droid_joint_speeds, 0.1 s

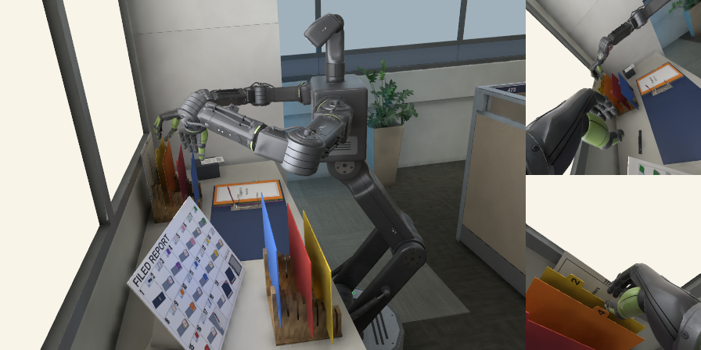R joints 82 34 -77 85 38 -51 51, 690 -118 328, 43 9 -90, 88 19 44, 11, tips 15 34 125, 21 60 126, 4 60 126, -12 61 122, -27 63 109. L joints 96 75 -78 100 130 -69 -45, 441 274 392, 9 -23 -97, -34 91 -25, 29, tips 15 -25 124, 21 -69 125, 4 -69 125, -12 -70 122, -27 -72 109. Torso joints 444. Base. Camera 140 1394 775, 10 -92 -38, -99 -8 -7

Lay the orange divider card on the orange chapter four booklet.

[-0.10, 0.02, 0.00, 0.02, -0.15, 0.08, 0.07, 0.88, 0.000, 0.000, 0.000, 0.000, 0.000, 0.000, 0.000, 0.000, 0.000, 0.000, 0.000, 0.000, 0.000, 0.000, 0.000, 0.00, 0.00, 0.00, 0.00, 0.00, 0.00, 0.00, 0.70, 0.000, 0.000, 0.000, 0.000, 0.000, 0.000, 0.000, 0.000, 0.000, 0.000, 0.000, 0.000, 0.000, 0.000, 0.000, 0.000, 0.000, 0.000, 0.00]
